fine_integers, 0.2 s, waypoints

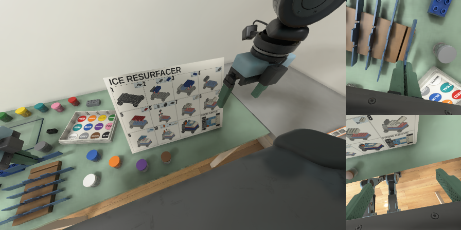R 366 -279 244, 0 0 -100, 0 -100 0, 110. L 457 378 87, 1 0 -100, 100 9 1, 2. Base. Camera 204 -24 477, 57 -20 -80, -33 -95 0
36555,-27944,24398,31414,-3,9,11000,45675,37828,8728,21102,23204,60,232,0,0,0

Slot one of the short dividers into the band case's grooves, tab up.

36602,-27957,24367,31419,-3,0,11000,48576,33725,9425,18221,25553,109,0,-9,13,-1
